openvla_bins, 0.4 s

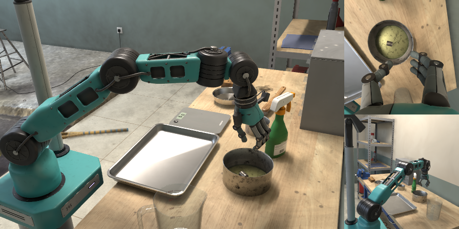R 226 75 976, 23 84 49, 68 22 -70, 35, tips 0 -25 121, 19 24 123, 0 24 123, -19 24 123. Camera 704, -4 -88 -47

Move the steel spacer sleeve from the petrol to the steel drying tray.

145 148 177 145 163 155 86 128 128 128 128 128 128 128 128 128 128 128 128
